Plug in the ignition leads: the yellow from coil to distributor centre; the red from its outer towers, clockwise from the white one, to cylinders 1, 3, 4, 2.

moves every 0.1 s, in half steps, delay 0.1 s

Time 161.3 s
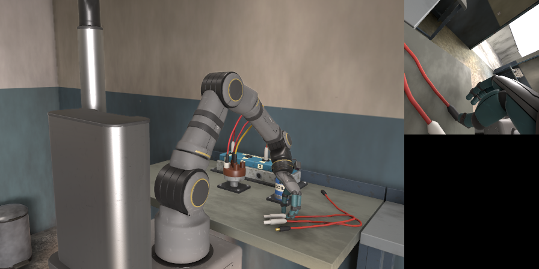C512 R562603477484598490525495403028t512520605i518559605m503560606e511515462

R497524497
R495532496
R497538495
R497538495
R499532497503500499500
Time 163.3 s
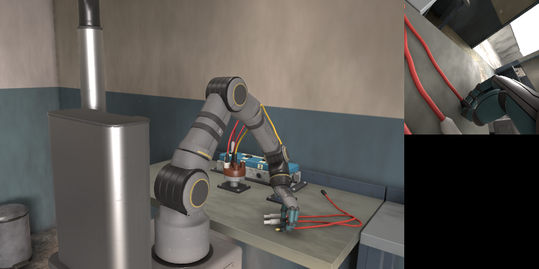C512 R561614476484598491526496403009t513530603i518551604m504551604e514517465

R482456509505474504500
R475456511507466504500
R470462514508460507500t501508497i500495498m500496499
R466466514510456508500t501510497i500494498
R464470514510454508500t501512496i499493498
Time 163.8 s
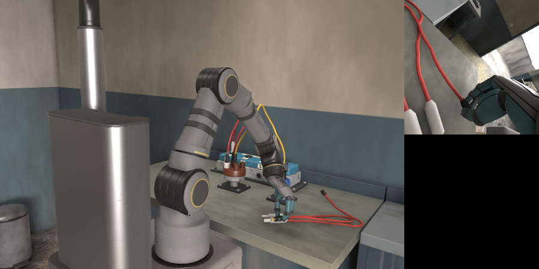C512 R555605478483598493548502412009t513530603i518551604m503551605e506511458

R462472513510452508500t501511497i499494498
R462476515511452510500t500509497m500497499
R462478515511452510500i500494498
R462480515511454510500
R461482517511454510500
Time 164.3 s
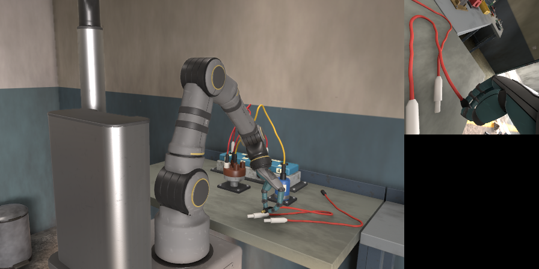C512 R547600481479598494574512434009t513530604i518552605m503551605e497506448

R459482516513454511500
R458482518513454513500
R457484522514456515500
R458484524513456517500
R458484533517458520500
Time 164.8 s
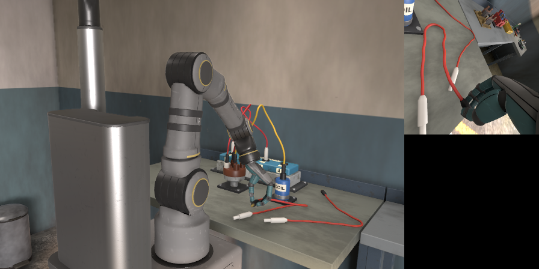C512 R537596486471595495590526466009t513530604i518552605m503551605e490504439

R457484541517462525500
R466484554522468528500
R476482568527474528500
R493480580534480524500
R506478584540484519500t500510497i500493498m500496499
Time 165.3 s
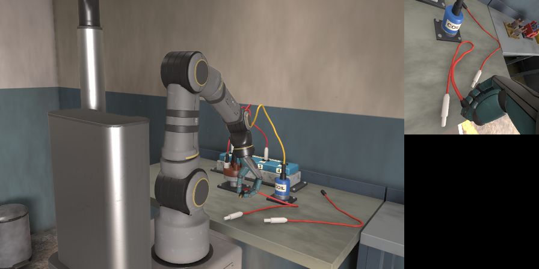C512 R530593497456590502589544489009t513530604i518552605m503551605e490504438

R516478581544486512500t500512495i500492497
R523476577548486507500t500514495i500491497m500495498
R522478574549486503500i499491497
R523478571547486503500i499490497m501494498
R521478570548488501500m501495498
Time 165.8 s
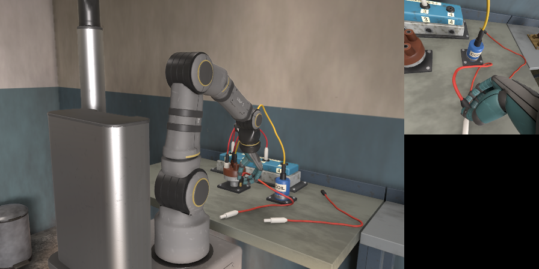C512 R534588516448581527585549517008t513530604i518552605m503550605e492504440

R522478568549488499500
R521480566549490499500
R521480566549490497500
R519482565549492499500
R517482564551492500500
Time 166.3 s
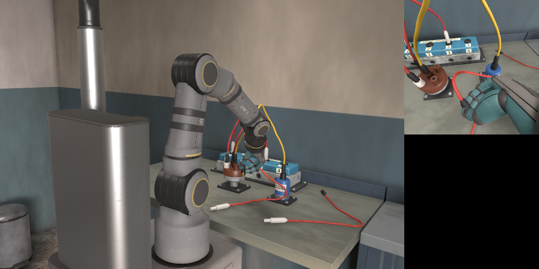C512 R537584529445570547584540537008t513530604i518551605m504550605e495505444

R515484564551494500500
R515482564551494498500
R515482564551494498500
R512484565551494498500
R512486565551494500500
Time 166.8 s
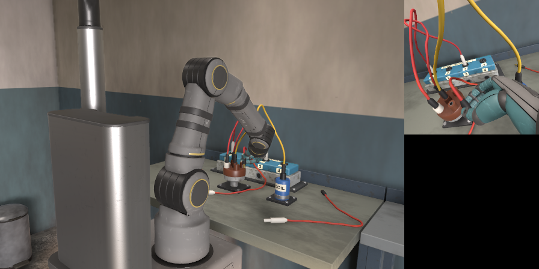C512 R539580543442550565581524554008t513530604i518551605m504550605e502507451

R512488565551494500500
R512490565551494500500
R511494563551494500500
R508500559547494498500
R505506554542494499500
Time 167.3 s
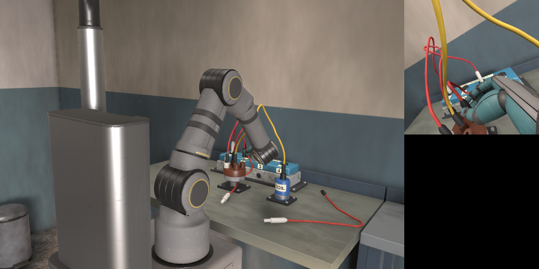C512 R541578558438523575578501563008t513530604i518551605m504550605e512515461

R505514544535496501500
R504520533527496500500t499512496i500493498m500496499
R502518520516498501500t498509497i500494498m500497499
hold
hold
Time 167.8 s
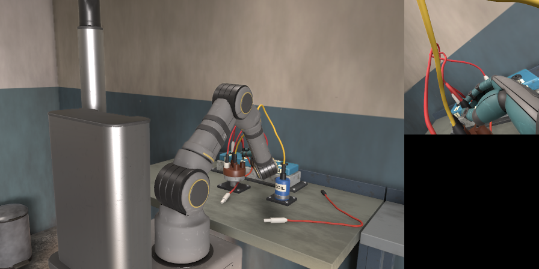C512 R542580564437511577576492564009t511530604i518551605m503551605e519523469

Ri500495498
hold
hold
R501498498490500505500t501510496
R499498497480500510500
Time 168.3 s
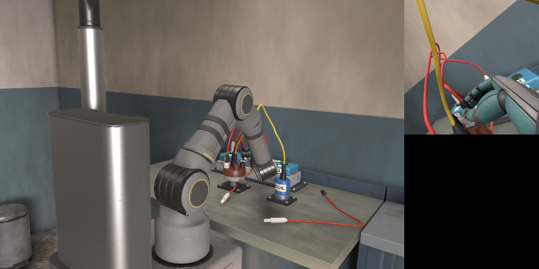C512 R541580564436512576576495564009t511530604i518551605m503551605e519523469

R499500497480500510500
R500504500
R500506500
R500506500
R501508498
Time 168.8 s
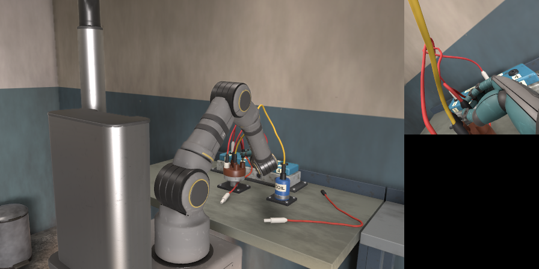C512 R541582564436515575576502564009t511530603i518551605m503551605e517521468

R501508498t502509497m500495498
R502508501
R502508501
hold
hold
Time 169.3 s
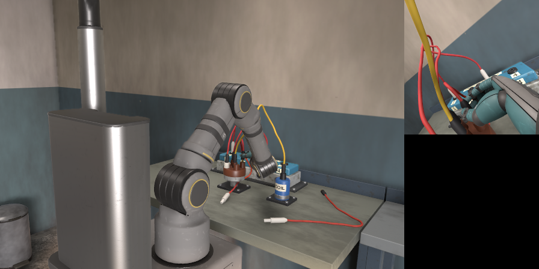C512 R541583564436515575576502564009t512530603i518551605m503551605e518522468

hold
hold
hold
hold
hold
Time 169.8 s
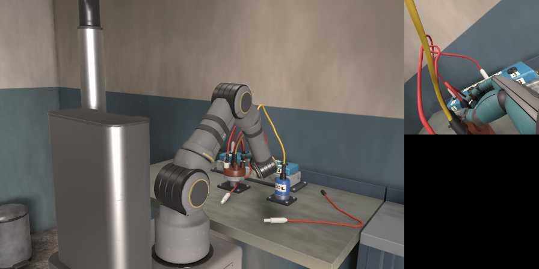C512 R541583564436515575576502564009t512530603i518551605m503551605e518522468

R499504497t501513496i499493498m500495498
R499508497t502521491i499487495m500492496
R497512497t503526488i498484493m501490495
R498514499t503527487i498482492m501489495
R498514499t504527487
R498514499t505530484i501479490m500487494
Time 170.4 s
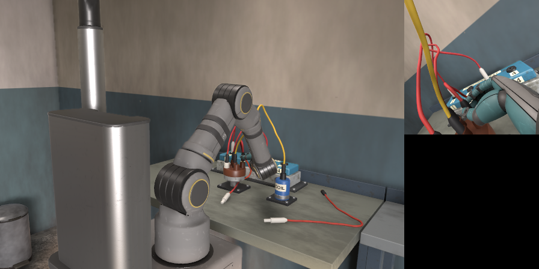C512 R541585563436515575576502564007t512531603i515551604m504551605e519523469

R496516499t506533480i503477488m501486493
R496516499t506534479i503476488m501485493
R498518499
R497518501
R497518501
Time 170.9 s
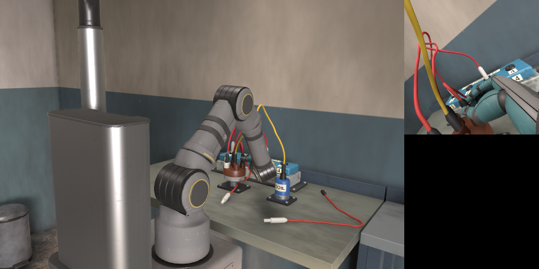C512 R541586563436514576577501564006t513532603i517550604m504551605e519524470

R497516501
R497504501t505534478i499477488m501486493
R499492502
R499490502
hold
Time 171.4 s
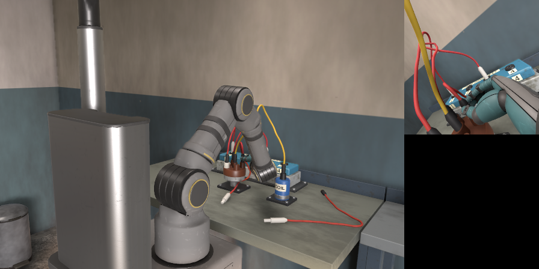C512 R541586563436515576577502564006t514532603i518550604m506551605e519523469

hold
hold
hold
R500496500t503519491i499488495m499493497
R500500500t501500500i500499500m500499500
Rt500499500i500501500m500501500
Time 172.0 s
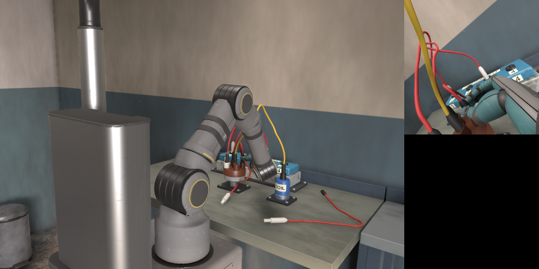C512 R541586563436515575576502564008t512531603i517551605m506551605e519523469

R500500500t500499500i500502500m501502500
Rt500499500i500502500m501502500
Rt500499500i500502500m501503500
Rt501497500i500504500m501504500
Ri500502500m500502500
Ri500499500
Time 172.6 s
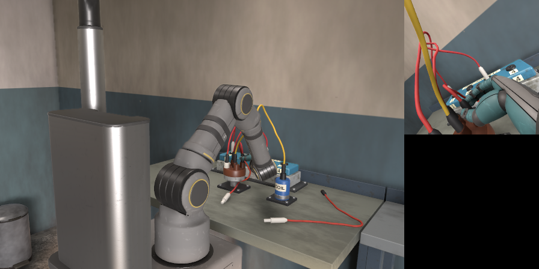C512 R541586563436515575576502565015t513528604i518555605m507556605e519523469

Rt500496500i500499500m499499500
R506498494500498500500
R516494482501496498500i500501501m498500500
R523490474501492492500t500498501m498500500
R526488473501484484500
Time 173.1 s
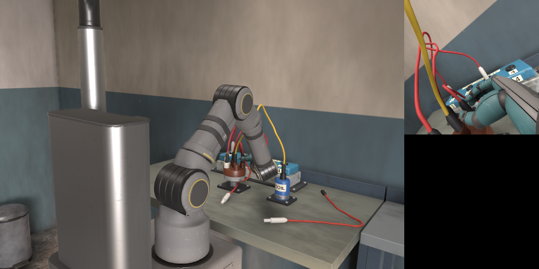C512 R542585562435516574576502565019t513524604i518555605m505555606e520523468

R521488473504474476500m499500500
R517490474504468470500
R511492472504466468500t500496500i500505500m499505500
R504496470504466468500
R497500470504464468500
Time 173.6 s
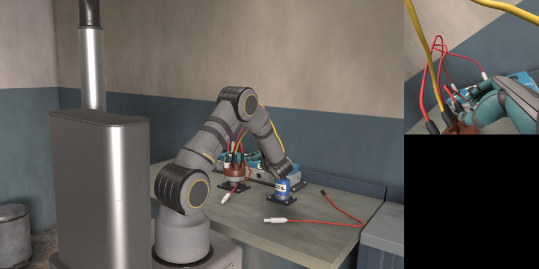C512 R545584556426527562561487578024t513521605i518557606m504558606e523524467

R490500472505464466500
R485502474505464466500
R483502475505464466500
R480504477504464468500
R480504479505464466500
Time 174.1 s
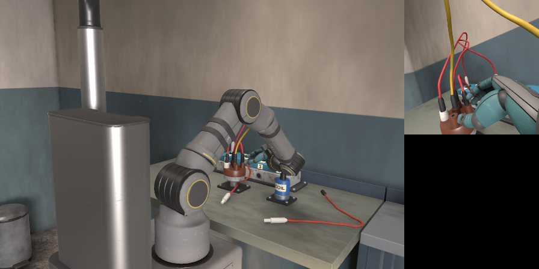C512 R543584550421544543534472590029t512519605i518560606m503560606e524526468

R477504480505464466500
R475504479505464466500
R475504481504464468500
R475506481504466468500
R475506481504466468500
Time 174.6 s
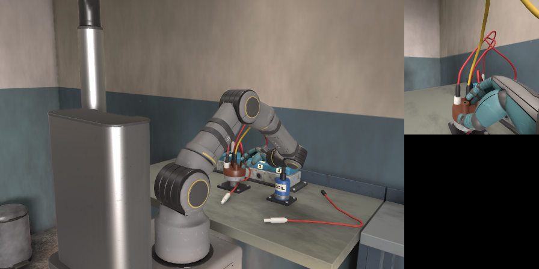C512 R537586544426564523499465593029t512519605i518560606m503560606e523526469

R475506481505466466500
R475506481505464466500
R475506481505464466500
R475506481505464466500
R472508482504464468500
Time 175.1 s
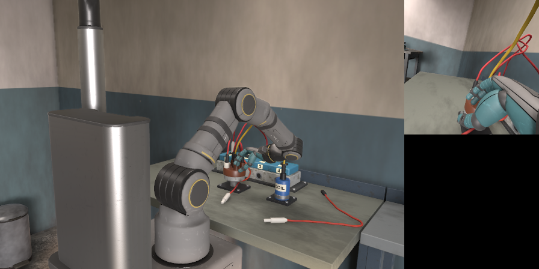C512 R533588541438578510470465589029t512519605i518560606m503560606e520524469

R472508482504464468500
R472510482504464468500
R473510481505464466500
R475512481505464466500
R475512481505466466500
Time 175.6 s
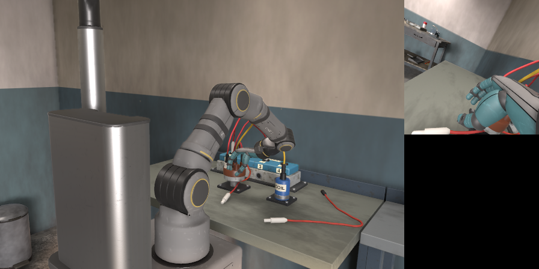C512 R527591536460592499439474574029t512519605i518560606m503560606e515521469

R474516483504466468500
R478520484505466466500
R479524487505464466500
R484524491504466468500
R489526494504468470500
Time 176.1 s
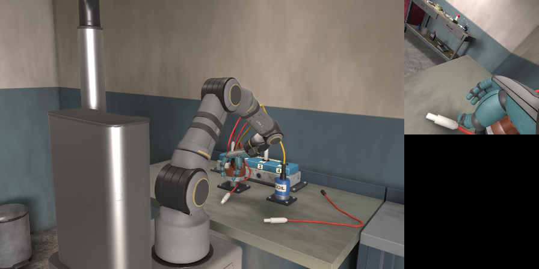C512 R523596533484599496418489556029t512519605i518560606m503560606e510518469

R493528496502474475500
R498532499502480482500
R500528500502488488500e491506514
hold
hold
